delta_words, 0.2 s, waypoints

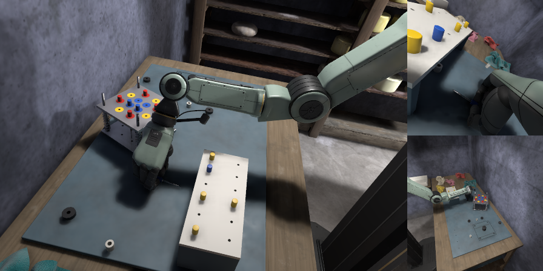R -58 602 483, 0 100 0, -37 0 -93, 1, tips 22 40 129, 24 69 131, 8 52 89, -13 48 80. Base. Camera 1493, 8 66 75, 99 -12 0

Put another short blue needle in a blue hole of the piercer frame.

R up 2 close 1t501502498i501497498m500500496r500500497 B500500500
